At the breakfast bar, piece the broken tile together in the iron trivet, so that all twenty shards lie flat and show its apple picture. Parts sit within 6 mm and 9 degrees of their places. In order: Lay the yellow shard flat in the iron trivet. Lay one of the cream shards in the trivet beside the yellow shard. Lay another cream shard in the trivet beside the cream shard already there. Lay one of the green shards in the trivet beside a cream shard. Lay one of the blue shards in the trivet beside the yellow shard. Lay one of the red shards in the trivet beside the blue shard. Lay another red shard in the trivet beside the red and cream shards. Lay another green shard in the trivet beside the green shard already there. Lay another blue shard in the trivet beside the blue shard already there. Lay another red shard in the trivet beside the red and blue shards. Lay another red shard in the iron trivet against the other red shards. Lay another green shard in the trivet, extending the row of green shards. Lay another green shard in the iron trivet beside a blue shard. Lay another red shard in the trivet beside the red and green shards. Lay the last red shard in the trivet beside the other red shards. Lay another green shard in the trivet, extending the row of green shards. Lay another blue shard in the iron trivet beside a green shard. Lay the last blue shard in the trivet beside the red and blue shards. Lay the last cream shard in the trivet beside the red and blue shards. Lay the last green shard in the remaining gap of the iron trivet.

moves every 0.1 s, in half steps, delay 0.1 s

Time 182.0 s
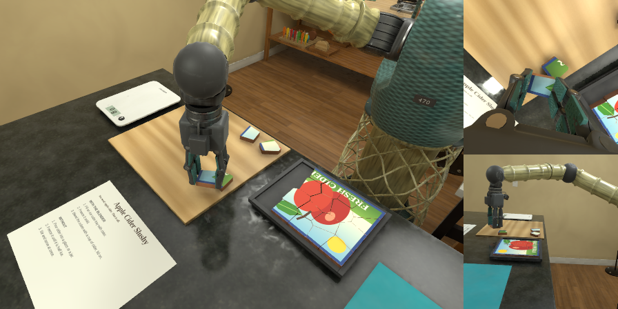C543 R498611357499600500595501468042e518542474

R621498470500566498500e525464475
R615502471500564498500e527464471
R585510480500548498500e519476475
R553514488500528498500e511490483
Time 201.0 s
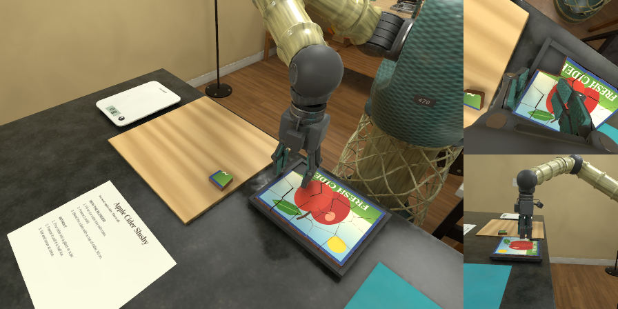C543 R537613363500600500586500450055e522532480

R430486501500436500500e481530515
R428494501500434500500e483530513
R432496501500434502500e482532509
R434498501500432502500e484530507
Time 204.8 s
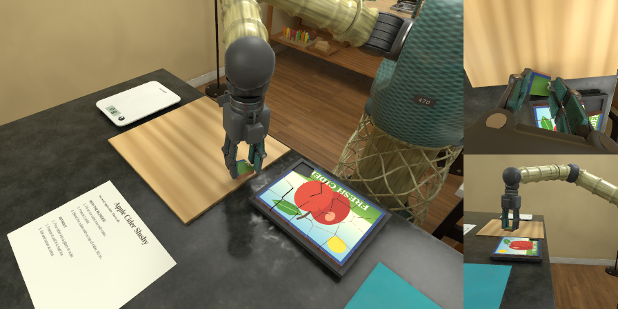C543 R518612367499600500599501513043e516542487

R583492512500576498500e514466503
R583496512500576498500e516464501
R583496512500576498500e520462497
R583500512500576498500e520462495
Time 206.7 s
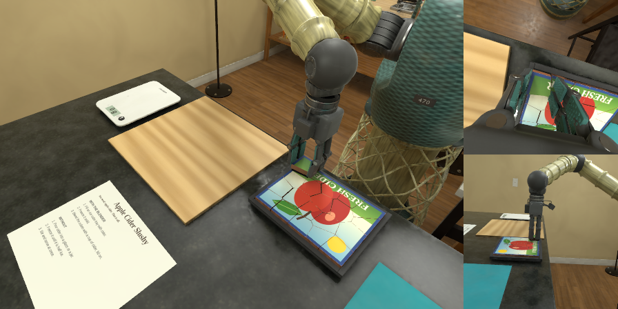C543 R547615371500600500567500426043e523528485

R502508496
R504506496
R504506498
hold
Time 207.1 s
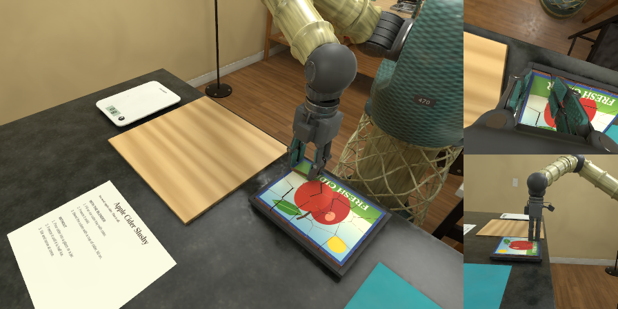C543 R548617371500600500567500426043e523529484

hold
hold
R500500500500500500510
R500500500500500500508
hold
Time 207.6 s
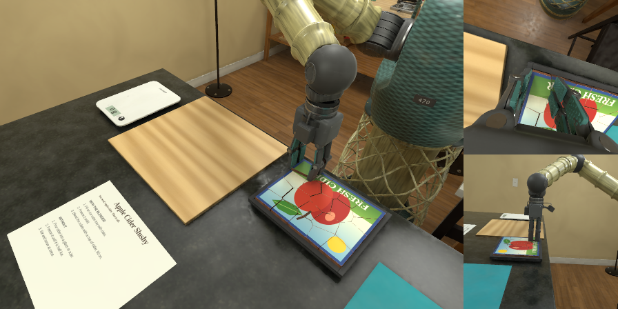C543 R548617371500600500567500426053e523529484

hold
hold
hold
R502484500500500500540
R502466500500500500540e504490506
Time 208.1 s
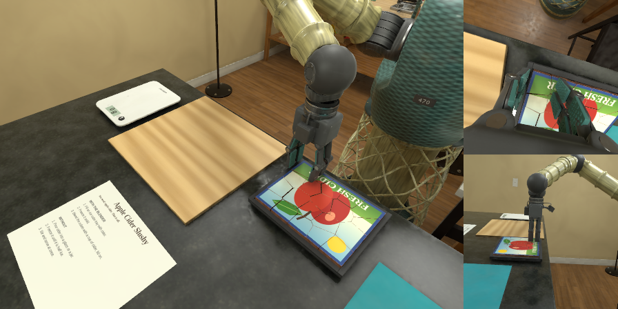C543 R548617371500600500567500426052e523528484

R506452504500500500540e506486510
R510448508500500500540e509482514
R515444511500500502525e509480516
R521444515
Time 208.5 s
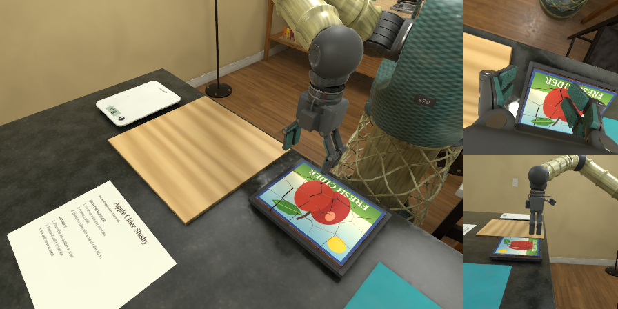C543 R549607372500600500567500426097e525525487

R523444517
R523444519
R523444519e509482520
R523444521
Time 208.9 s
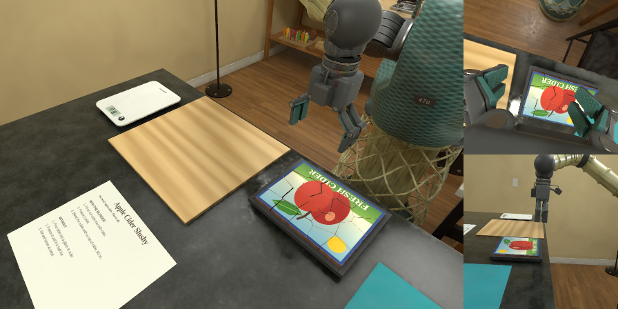C543 R554595375499600500567500426112e527520492

R525446521
R527446521
R523456517
R517470513e504494510
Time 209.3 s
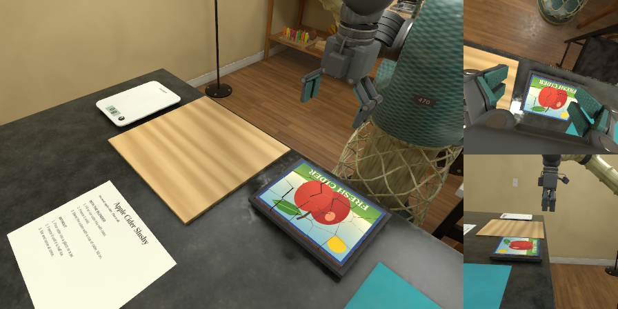C543 R559583380499600500567500426112e530515496

R510484510
R506492506
R506496502
hold
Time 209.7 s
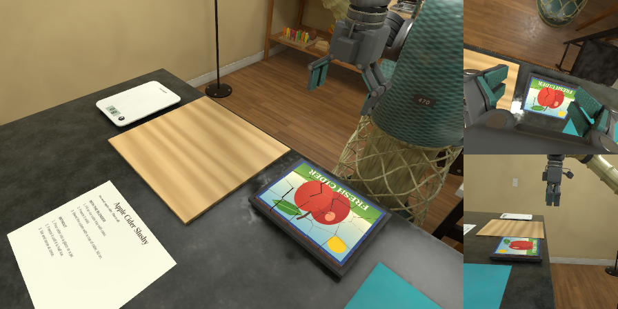C543 R561580382499600500567500426112e530514497

hold
hold
hold
hold
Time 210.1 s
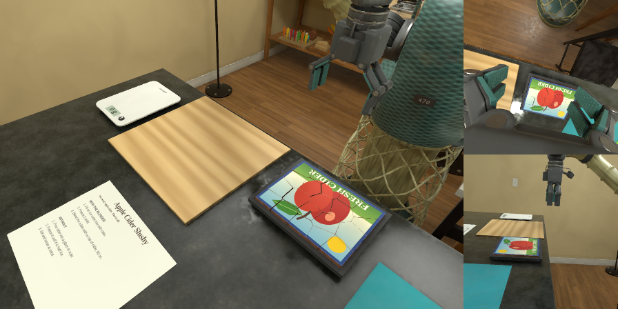C543 R561580381499600500567500426112e530514497

hold
hold
hold
hold
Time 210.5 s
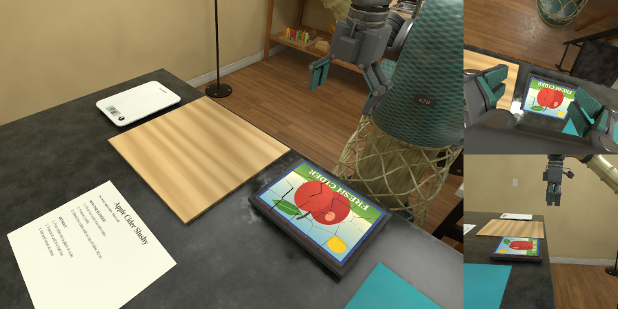C543 R561580381499600500567500426112e530514497

hold
hold
hold
hold
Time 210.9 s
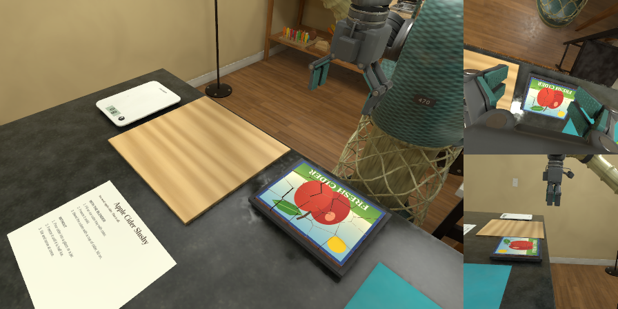C543 R561580381499600500567500426112e530514497

done
